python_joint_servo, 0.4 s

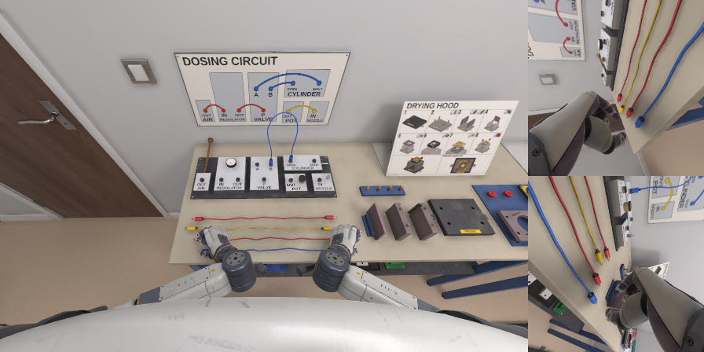R joints -4 37 -53 115 -37 -94 43, 342 -282 62, 2 -71 -70, 100 1 1, 14, tips 15 26 124, 15 67 126, 6 43 74, -10 40 66, -22 39 60. L joints 4 24 -65 109 -40 -107 45, 336 188 62, -2 71 -70, -100 -3 -1, 14, tips 15 -27 124, 15 -68 125, 6 -44 74, -10 -40 66, -21 -39 60. Torso joints 894. Base. Head 0 55. Camera 122 0 754, 57 0 -82, 0 -100 0
right.servo_j([-0.075, 0.648, -0.933, 2.009, -0.654, -1.633, 0.759])
right.gripper.move(0.014)
right.move_thumb(0.015, 0.026, 0.124)
right.move_index(0.015, 0.067, 0.126)
right.move_middle(0.006, 0.043, 0.074)
right.move_ring(-0.010, 0.040, 0.066)
right.move_little(-0.022, 0.039, 0.060)
left.servo_j([0.075, 0.424, -1.139, 1.901, -0.696, -1.859, 0.780])
left.gripper.move(0.014)
left.move_thumb(0.015, -0.027, 0.124)
left.move_index(0.015, -0.068, 0.125)
left.move_middle(0.006, -0.044, 0.074)
left.move_ring(-0.010, -0.040, 0.066)
left.move_little(-0.021, -0.039, 0.060)
torso.move(0.894)
base.move(0.000, 0.000, 0.000)
head.move(0.000, 0.959)

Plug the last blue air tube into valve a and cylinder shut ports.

right.servo_j([-0.068, 0.638, -0.949, 1.980, -0.676, -1.634, 0.748])
right.move_index(0.015, 0.068, 0.125)
right.move_little(-0.021, 0.039, 0.059)
left.servo_j([0.053, 0.406, -1.123, 1.871, -0.731, -1.845, 0.753])
left.gripper.move(0.015)
left.move_ring(-0.010, -0.040, 0.065)
